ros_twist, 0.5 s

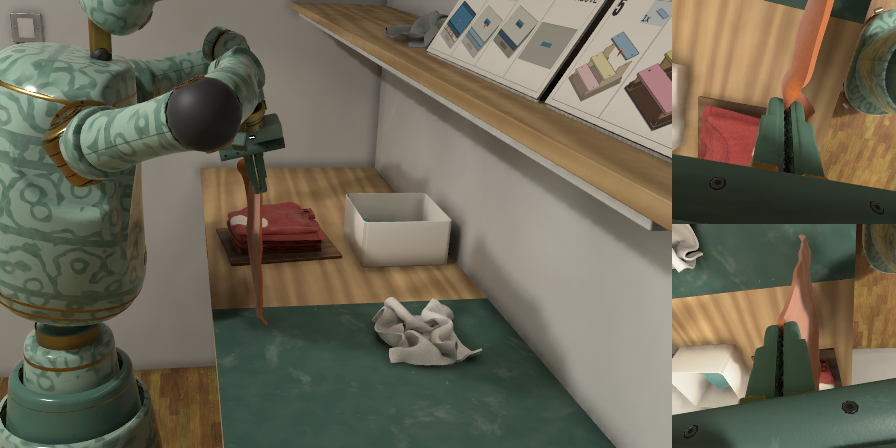R 363 -157 299, 21 21 -96, -98 0 -22, 2. L 367 87 298, 21 -20 -96, -98 -1 -21, 3. Base. Camera 219 -1402 693, 21 91 -35, 98 -21 5

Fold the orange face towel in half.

right_twist: {linear: {x: 0.000, y: 0.000, z: 0.000}, angular: {x: 0.00, y: 0.00, z: 0.00}}
right_gripper: {position: 0.000}
left_twist: {linear: {x: 0.000, y: 0.000, z: 0.000}, angular: {x: 0.00, y: 0.00, z: 0.00}}
left_gripper: {position: 0.000}
cmd_vel: {linear: {x: 0.000, y: 0.000}, angular: {z: 0.000}}
